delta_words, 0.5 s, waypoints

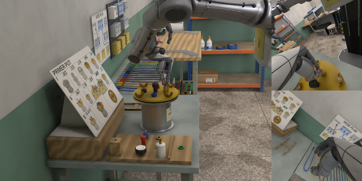R 122 384 1842, 0 100 0, -99 0 16, 44, tips 14 20 134, 26 81 135, 7 81 136, -11 44 71. L 101 470 1428, 4 100 -1, -63 2 -78, 0, tips 16 -38 134, 17 -60 136, 7 -49 68, -11 -47 60. Base. Camera 687, -2 34 94, 100 6 0

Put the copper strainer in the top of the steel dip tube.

R right 0 tipaway 0 open 1t500500500i500500500m500500500r500500500 L down 7t502482495i503519493m500500500r500501500 B500500500
